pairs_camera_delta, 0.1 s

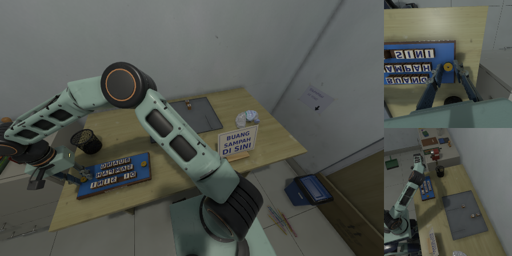R -465 212 542, 0 66 76, -87 38 -33, 33. Base. Camera 603, 0 -65 -76

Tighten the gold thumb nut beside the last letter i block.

position x=+0 y=+0 z=+0 grip=-32 | base forward=+0 left=+0 turn_left=+0.0
